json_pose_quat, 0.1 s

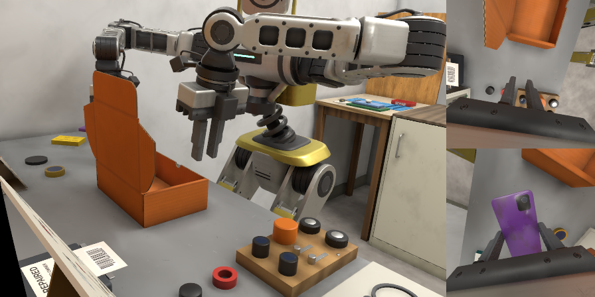R 364 -254 112, 0 0 -100, 83 56 0, 71. L 430 221 182, -1 -17 -99, -100 8 0, 22. Base. Camera 850 695 391, -67 -68 -30, -73 69 5
{"right": {"position": [0.364, -0.254, 0.112], "rotation": [0.000, 0.470, 0.883, -0.002], "gripper": 0.071}, "left": {"position": [0.430, 0.221, 0.182], "rotation": [0.063, 0.675, -0.733, 0.059], "gripper": 0.022}, "base": [0.000, 0.000, 0.000]}

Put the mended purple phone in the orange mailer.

{"right": {"position": [0.369, -0.203, 0.113], "rotation": [0.000, 0.527, 0.850, -0.002], "gripper": 0.066}}
